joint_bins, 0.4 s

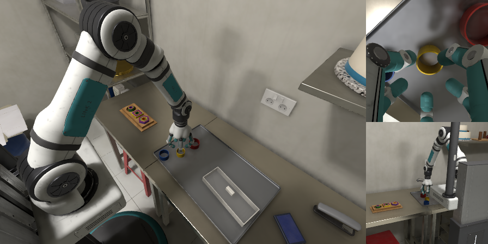R joints -7 35 116 1 29 98, 522 59 885, 0 1 -100, -4 -100 -1, 52, tips 0 -34 147, 33 -11 147, 20 27 146, -20 27 146, -33 -11 147. Torso joints 737. Base. Camera 140 -377 1595, 49 54 -69, 76 -65 3

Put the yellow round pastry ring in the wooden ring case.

130 138 126 128 120 126 85 128 128 128 128 128 128 128 128 128 128 128 128 128 128 128 128 128 128 128
